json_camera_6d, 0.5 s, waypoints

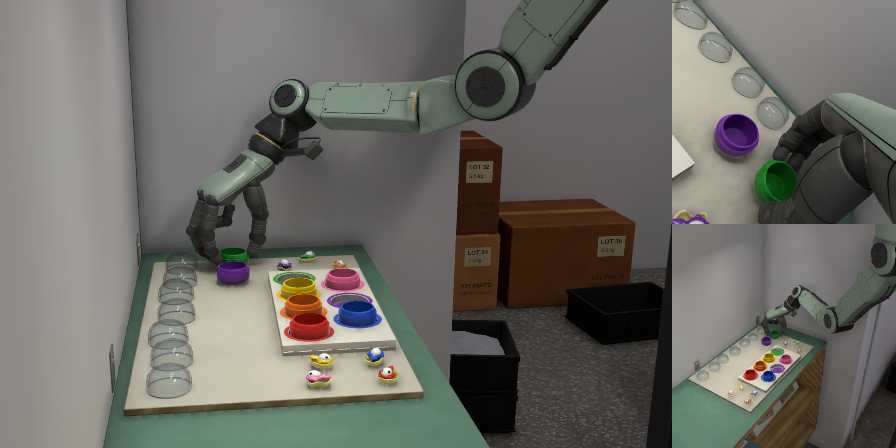R -171 44 1410, -1 96 27, -90 11 -43, 47, tips 20 22 149, 31 87 150, 8 88 150, -14 49 79. Base. Camera 464, 1 -96 -27
{"arm": {"position": [-0.171, 0.044, 1.410], "rotation": [0.441, 0.246, -0.863, -0.898, 0.111, -0.427], "gripper": 0.047, "thumb": [0.020, 0.022, 0.149], "index": [0.031, 0.087, 0.150], "middle": [0.008, 0.088, 0.150], "ring": [-0.014, 0.049, 0.079]}, "base": [0.000, 0.000, 0.000]}

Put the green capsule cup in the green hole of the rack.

{"arm": {"position": [-0.160, 0.027, 1.395], "rotation": [0.439, 0.248, -0.863, -0.898, 0.115, -0.424], "gripper": 0.028, "thumb": [0.021, 0.037, 0.147], "index": [0.030, 0.080, 0.149], "middle": [0.008, 0.080, 0.148], "ring": [-0.014, 0.049, 0.073]}, "base": [0.001, 0.000, 0.000]}
